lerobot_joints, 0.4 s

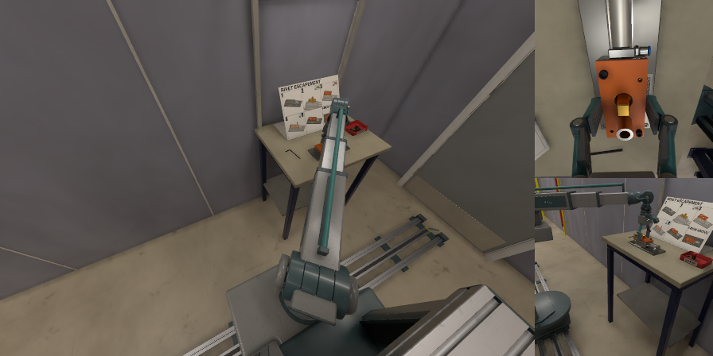R joints 43 95 141 141 0 -95 47, 594 -502 906, 0 -1 -100, -100 0 0, 58. Torso joints 573. Base. Camera 24 137 1558, 58 -27 -77, -43 -90 0
{"j1.pos": 42.7, "j2.pos": 95.4, "j3.pos": 141.2, "j4.pos": 141.2, "j5.pos": -0.2, "j6.pos": -95.2, "j7.pos": 47.0, "grip.pos": 60, "t1.pos": 573.4, "forward.pos": 0.0, "left.pos": 0.0, "turn_left.pos": 0.0}

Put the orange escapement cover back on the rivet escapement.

{"j1.pos": 42.7, "j2.pos": 95.1, "j3.pos": 141.2, "j4.pos": 141.2, "j5.pos": -0.2, "j6.pos": -95.0, "j7.pos": 47.1, "grip.pos": 72, "t1.pos": 573.4, "forward.pos": 0.0, "left.pos": -0.2, "turn_left.pos": 0.0}
